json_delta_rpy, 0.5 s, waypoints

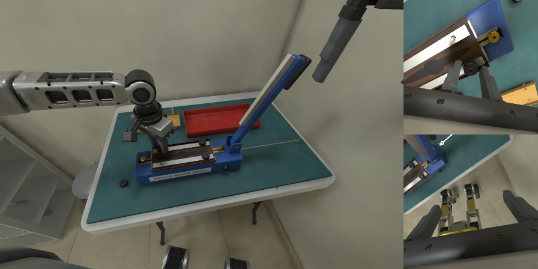R 358 -184 397, 0 0 -100, 0 -100 0, 110. L 400 195 112, 0 0 -100, 37 93 0, 33. Base. Head 9 47. Camera 119 13 495, 67 11 -73, 16 -99 0

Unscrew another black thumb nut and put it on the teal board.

{"left": {"position": {"x": 0.0, "y": 0.0, "z": -2.0}, "grip": 0.00}, "head": {"pan": -0.1, "tilt": -0.1}}
